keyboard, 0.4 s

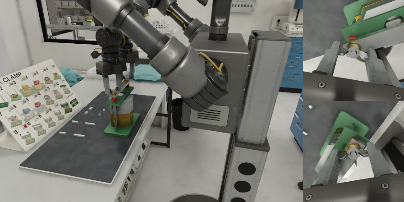R -115 342 986, 0 100 0, 85 0 52, 44. L -152 343 826, 0 100 0, 72 0 70, 45. Base. Camera 1386, 0 43 90, 100 0 0

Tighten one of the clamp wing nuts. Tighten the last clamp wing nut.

R> e46 x9 L> e46 x10
